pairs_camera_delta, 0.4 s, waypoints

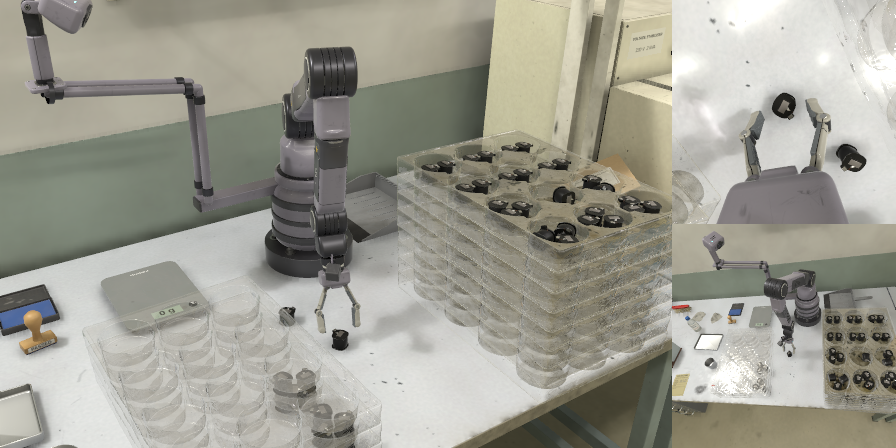R 5 186 1355, 10 98 16, -96 14 -25, 55. Camera 1621, 0 -89 -46

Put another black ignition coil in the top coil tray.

position x=+2 y=+24 z=+7 grip=-10
